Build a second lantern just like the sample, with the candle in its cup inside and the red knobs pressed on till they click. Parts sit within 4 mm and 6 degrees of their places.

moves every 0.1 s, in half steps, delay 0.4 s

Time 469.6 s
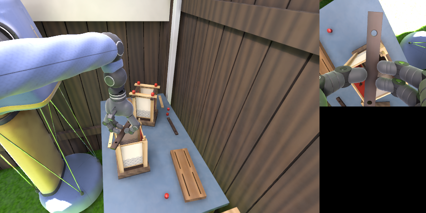C537 R463630374500600500403500522014t500479659i515516660m485516661e414527280

R467512530501464502500e511500509
R471522528500466500500
R476530524500472500500
R484532516500484500500
R493526507
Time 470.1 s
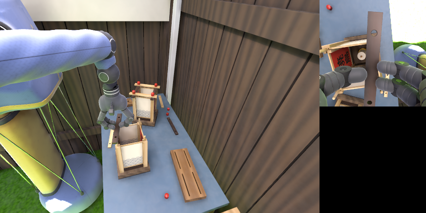C537 R455631382500600500401500487014t500479659i515516660m485516661e418522284

R497514502
hold
R497496502
hold
hold
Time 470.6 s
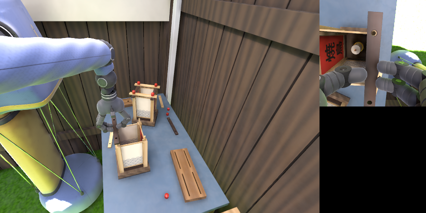C537 R451639386500600499404500471014t500479659i515516660m485516661e423523288

R498498501500498500500
hold
R497502502
R495504503
R497504502
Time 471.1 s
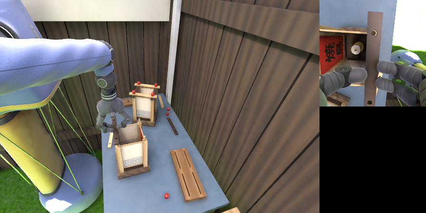C537 R451639386500600500404500471014t500479659i515516660m485516661e423523288

R497502502
R497502502
R497504502
R497506502
R497508502t500506497i500494497m500494496
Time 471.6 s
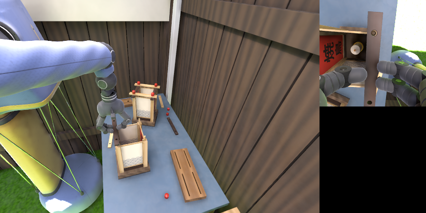C537 R451641386500600500405500470014t500479659i515516660m485516661e423524288

R498508501
R498506501
R497506502
R497506502
R497508502e496500498
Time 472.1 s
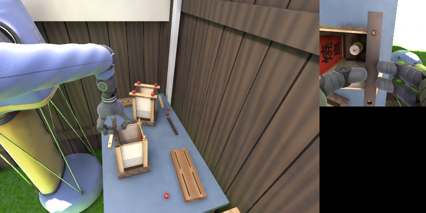C537 R450643386500600500405500470014t500479659i515516660m485516660e424525288

R497508502e496500498
R497506502e495510493
R497506502
R498508501
R498508501
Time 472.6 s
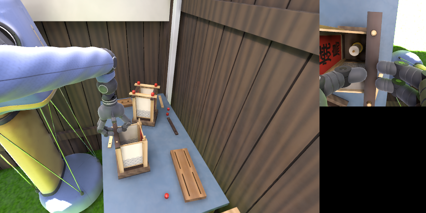C537 R450646386500600500405500470014t500479659i515515660m485515660e425525288

R497506502
R497504502
hold
hold
hold
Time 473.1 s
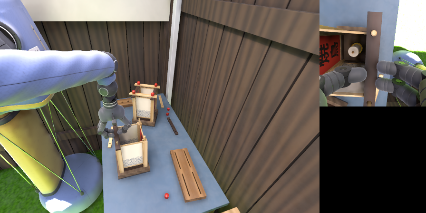C537 R451649386500600500405500470014t500479659i515515660m485515660e425527289

Rt500504498i500498499m500497499
Rt500500499i500499500m500499500
Rt500498500i500502500m500502500
Rt500497500i500503500m500503500
Rt500495500i500506500m500507500
Rt500497500i500506500m500507500
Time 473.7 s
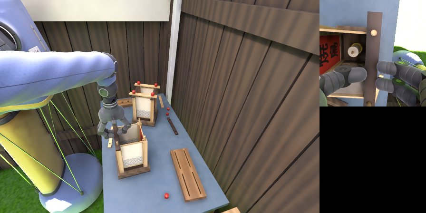C537 R451649386500600500405500470014t500479659i515516660m485515660e426527289

Ri500505500m500505500
hold
Rt500501499
hold
hold
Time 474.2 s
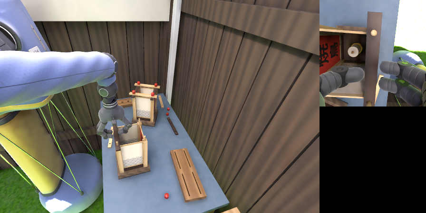C537 R451649386500600500405500470025t500474659i515521660m485522660e426527289

hold
R498476504t500497500i500503500m500503500
R499454506
R510434518i500503500e493468500
R523424530e508456519
R545436551e534454542
R562460569e554462557
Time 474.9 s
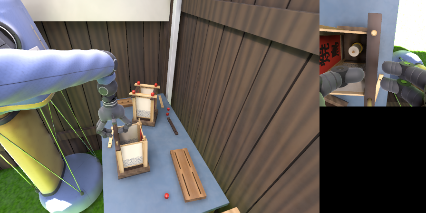C537 R451646386500600500405500470028t500474658i515524660m485525660e425527289

R573484576e566474571
R573500576e566484574
R569512574e562494571
R567520575e559502571
R569526574e557510572
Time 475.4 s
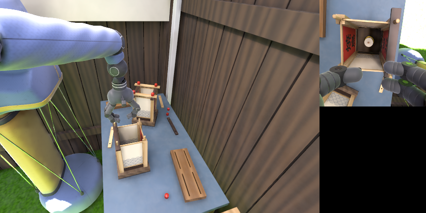C537 R462632398500600500405500470031t500472658i515527660m485526660e432515298

R567530572e556516573
R566534571e552520571
R566540571e550522575
R564544570
R562546569
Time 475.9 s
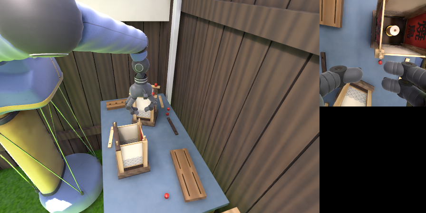C537 R482637418499600499405499470031t500472658i515527660m485526660e451512321

R561550567
R562554564
R559558561e534540574
R557560560
R556562559
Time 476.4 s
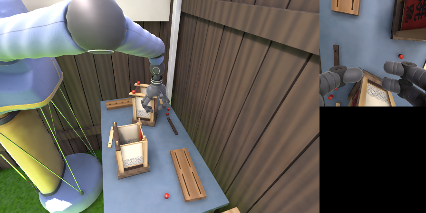C537 R500649438499600499405498470031t500472658i515527660m485526660e465518344

R554568557
R552572554
R549576549
R544580545e515564567
R539586541e512564570
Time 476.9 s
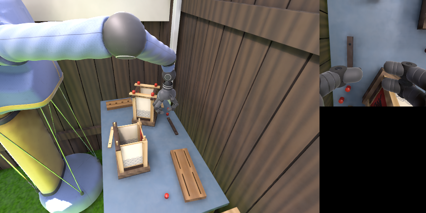C537 R517666455498600499405498470031t500472658i515527660m485526660e474529366

R532590532
R523592523
R515576514
R505558504
R500530500
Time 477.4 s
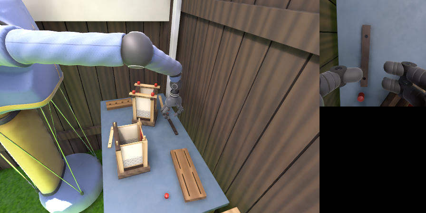C537 R529689468498600500405498470031t500472658i515527660m485526660e479545387

hold
hold
hold
R499514498
R498528497502502499500
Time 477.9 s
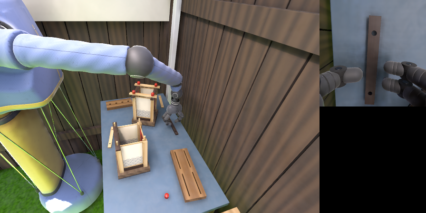C537 R532704471499600500404499470031t500472658i515527660m485526660e479558396

R496528498
R497520499
R497510502499500498500
hold
hold
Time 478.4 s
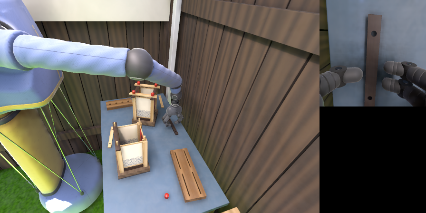C537 R532708470500600500404500471031t500472658i515527660m485526660e479561395

hold
Rt500506500i500496500m500496500
Ri500495500m500495500
Ri500495500m500495500
Rt500503500i500495500m500495500
Ri500495500m500495500
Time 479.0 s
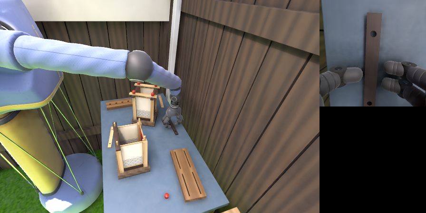C537 R532711470500600500404500471031t500472658i515527660m485526660e479563396

Rt500502500i500495500m500495500
Rt500503500i500495500m500495500
Rt500503500i500495500m500495500
Rt500499500i500499500m500499500
Rt500502498i500498498m500498498
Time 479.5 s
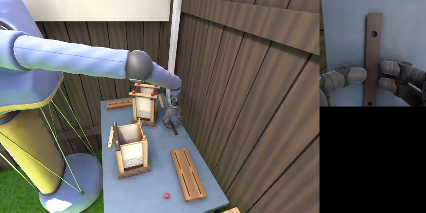C537 R532711470500600500404500471018t500479658i515520660m485519660e479563396

Rt500504497i500497497m500496497
Rt500506497i500496498
hold
Rt500507497i500495498m500495498
Rm500494498
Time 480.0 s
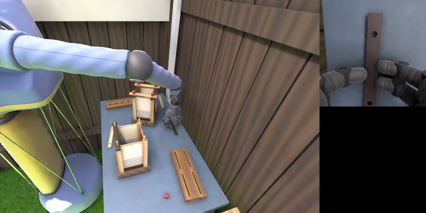C537 R532711470500600500404500471014t500479659i515516660m485516661e479563396

hold
hold
R497474499
R496446498
R488420486e503448473
R476406473e501434456
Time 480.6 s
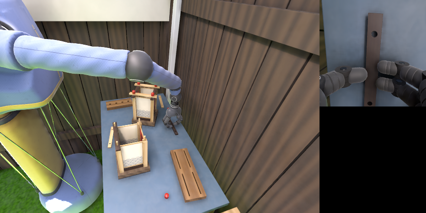C537 R532711470500600500404500471014t500479659i515516660m485516661e479563396

R470400460e495432437
R464406452e492438435
R458414444
R458414439
R453420435
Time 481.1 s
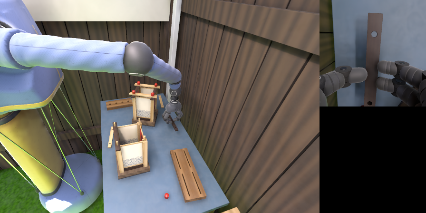C537 R530696467501600500404501471014t500479659i515516660m485516661e479551388

R452422434
R450426432
R449428431e467454421
R448430429e464454423
R446432426
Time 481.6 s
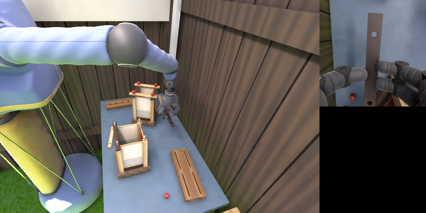C537 R520672451502600501404502471014t500479659i515516660m485516661e475534365

R445436424
R445438424
R444442422
R442444421e443478418
R441450419e438480419
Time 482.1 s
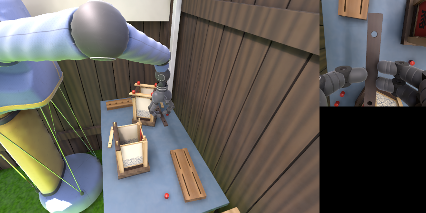C537 R506653431502600501404502471014t500479659i515516660m485516661e465521341

R441458419
R444476422
R452496431
R470516457
R488524486
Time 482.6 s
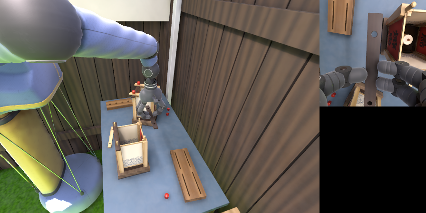C537 R491638409502600501404502471014t500479659i515516660m485516661e448514317

R497516502
R498504504498500501500
hold
hold
hold
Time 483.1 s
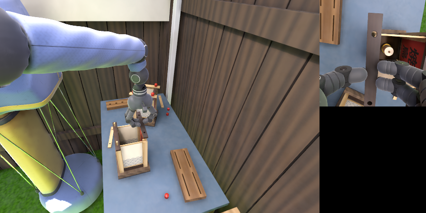C537 R482639395501600501404501471014t500479659i515516660m485516661e438517303

hold
R499502503
R498506501
R497504502500498500500
R497502502
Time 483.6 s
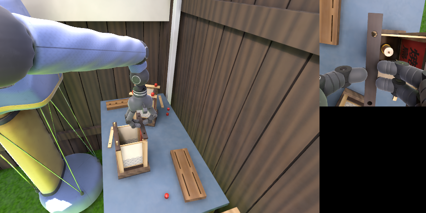C537 R482639395500600500404500471014t500479659i515516660m485516661e438518303

R497502502
R497502502e500500500
R497504502
R498506501
R498508501
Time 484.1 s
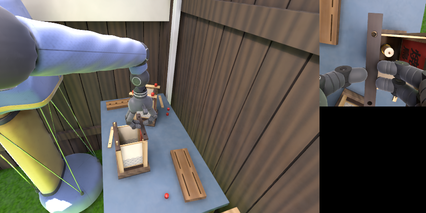C537 R482641395500600500405500470014t500479659i515516660m485516661e439519303

R497506502
R497506502
R497506502
R497508502
R497508502
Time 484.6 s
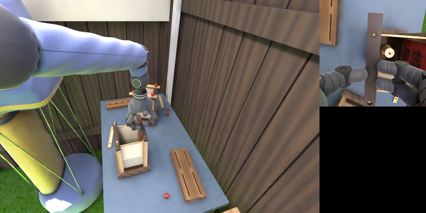C537 R482643395500600500405500470014t500479659i515516660m485516661e439519304

R498506501
R498506501
R497506502
R497506502
R497506502
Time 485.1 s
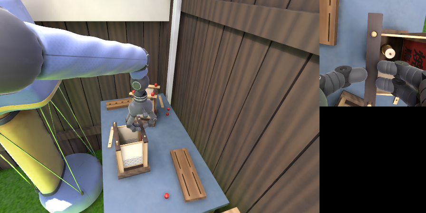C537 R482646395500600500405500470014t500479659i515516660m485516661e440520304

R496506501
R496504501
hold
hold
hold
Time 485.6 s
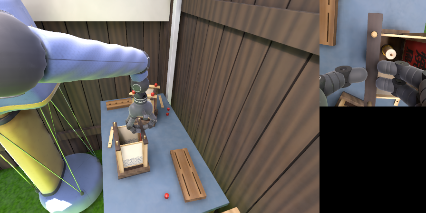C537 R482649395500600500405500470014t500479659i515516660m485516661e441522304

Rt500503498i500498499m500497498
Rt500501500i500499500m500499500
Rt500498500i500502500m500502500
Rt500497500i500503500m500503500
Rt500495500i500505500m500506500
Ri500506500m500506500
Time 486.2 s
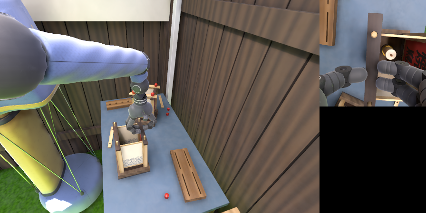C537 R482649395500600500405500470014t500479659i515516660m485516661e441522304

Rt500498500
hold
Rm500501499
hold
Rt500501500
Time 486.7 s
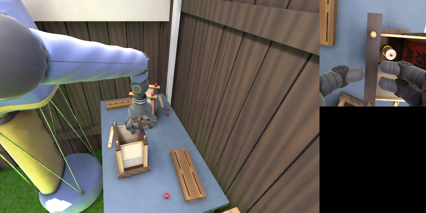C537 R482649395500600500405500470024t500475659i515522660m485522661e441522304

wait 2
R498478501t500497500i500503500m500503500
R493456505e488482494
R475442520500502500500e490472500
R455438536500504500500e495470506
R436452552500506500500e505478514
R423476561498508501500e518482526
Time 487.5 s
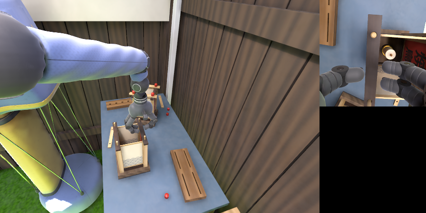C537 R482647395500600500405500470028t500474659i515525660m485525660e440522304

R418498564498508501500
R418510564501508502500
R419522562501508502500
R419534559501506502500e542510554
R423544558501506502500
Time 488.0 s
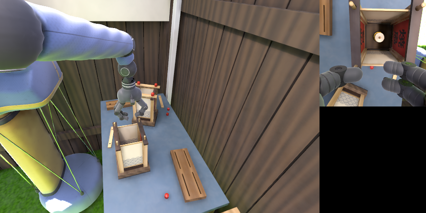C537 R467636406501600500403501475031t500472659i515526660m485526660e441514308

R428552555501506502500
R433562551501506502500
R438568548501506502500
R445576540e545560561
R451582534500504500500e542566556
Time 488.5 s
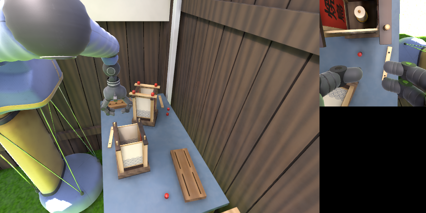C537 R446645422501600499402501482032t500472659i515526660m485526660e453514324

R456588531e537578553
R462592526502504499500e528588544
R470594521e520590532
R477596516e513590522
R484598511e508590511
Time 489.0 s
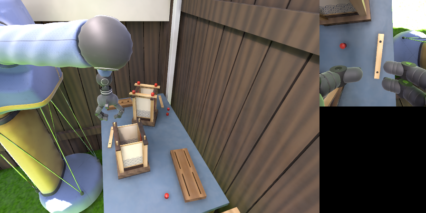C537 R431666433500600499401500487032t500472659i515526660m485526660e468529345

R487594506500502500500e500592500
R491578504e490596475
R495558503e484584467
R497532499502500499500
hold
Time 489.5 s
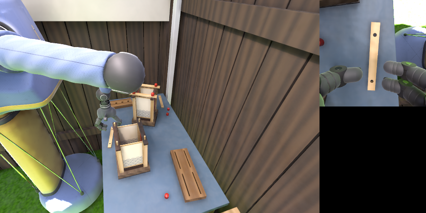C537 R425693438500600499401500488032t500472659i515526660m485526660e474553358

hold
hold
R496512505
R496526505500498500500
R498528504
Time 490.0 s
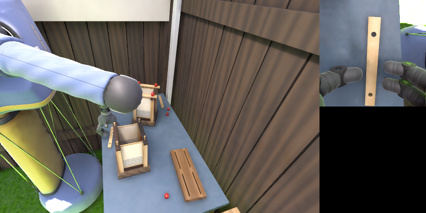C537 R424704438500600500401500489032t500472659i515526660m485526660e472569355

R499520503
R498510501
hold
hold
Rt500506500i500495500m500496500
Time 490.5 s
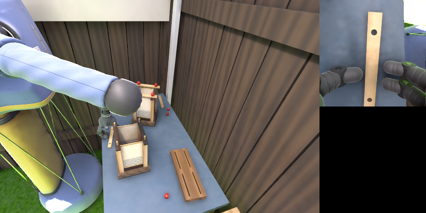C537 R424709439499600500401499488032t500472659i515526660m485526660e472573356

Rt500507500m500495500
Ri500495500m500495500
Ri500495500m500495500
Rt500502500i500495500m500495500
Rt500502500i500495500m500495500
Rt500503500i500495500m500495500
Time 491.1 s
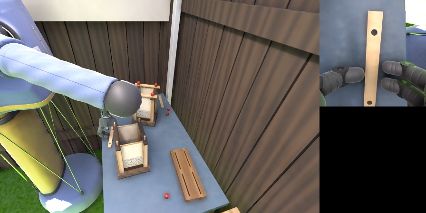C537 R424710439500600500401500488024t500476659i515523660m485524660e472574355

R497498502t500504499i500495499m500495500
Rt500501499i500499499m500499500
Rt500503497i500497498m500498498
Rt500505496i500495497m500496497
Rt500506496
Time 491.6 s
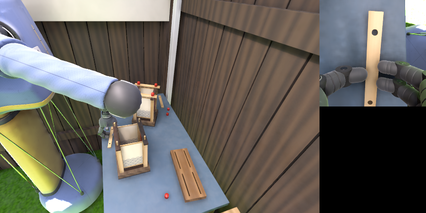C537 R424710439500600500401500488014t500480660i515517661m485517660e472574355

Rt500507497i500494498m500495498
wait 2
R498474501t500507496i500494497
R498446501e504456492
R500420500500502500500
R501402497
R503394493500504500500
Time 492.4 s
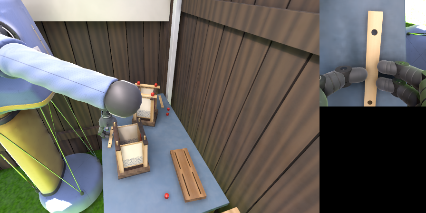C537 R424710439499600500401499488014t500480659i515516661m485516660e472574356

R506392491498508501500
R510390486498512501500e487406468
R515390483498514501500e480402460
R517394476498516501500e470410443
R523398470498520501500e461416430
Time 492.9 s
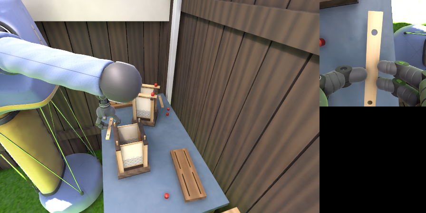C537 R425686437500600501400500491014t500480659i515516661m485516660e472557352

R527402462498526501500e451426422
R531406457498528501500e443434411
R537412452500532500500e434444405
R541420447498536501500e431458404
R543430443498538501500e429470408
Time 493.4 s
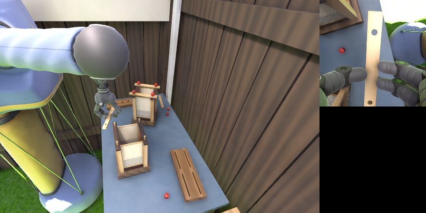C537 R430658430500600500400500507014t500480659i515516661m485516660e466532340

R543442443498538501500e431478419
R543452443498538501500e434466434
R542460444497538499500e440470442
R542466444497536499500e444492441
R542476444497536499500e450510442
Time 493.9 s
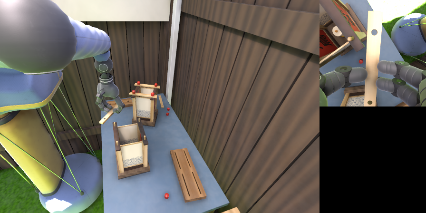C537 R441636415500600501408499538014t500480659i515516661m485516660e449518316

R542482441499538498500e452516448
R542488441499538498500e455520453
R540494443497536499500e463520460
R542500444497536499500
R543508446499538498500
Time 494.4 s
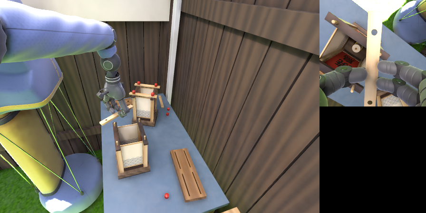C537 R454628400499600501427499568014t500480659i515516661m485516660e433513300

R539518444499536498500
R534534447497532499500
R529546458499528498500e487526485
R518542477499516498500e494518492
R505530494
